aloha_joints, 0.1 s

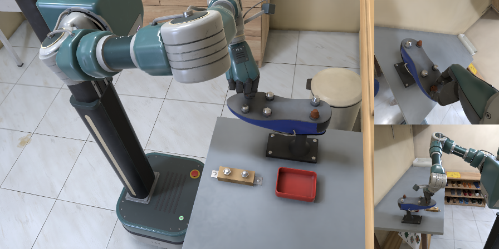R joints 110 13 -113 119 -93 100 -19, 418 -19 204, 0 0 -100, 51 -86 0, 5, tips 15 31 124, 16 59 126, 7 45 63, -10 42 56, -22 42 51. Torso joints 723. Base. Camera 545 -635 896, -29 55 -78, 95 28 -16
[1.921, 0.233, -1.975, 2.076, -1.628, 1.751, -0.335, 0.06, 0.015, 0.031, 0.124, 0.016, 0.059, 0.126, 0.007, 0.045, 0.063, -0.010, 0.042, 0.056, -0.022, 0.042, 0.051, 0.723, 0.000, 0.000, 0.000]

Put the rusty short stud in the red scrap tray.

[1.969, 0.339, -2.025, 2.255, -1.911, 1.581, -0.700, 0.00, 0.016, 0.046, 0.120, 0.018, 0.042, 0.120, 0.007, 0.044, 0.063, -0.010, 0.042, 0.056, -0.022, 0.042, 0.051, 0.724, 0.000, 0.000, 0.000]
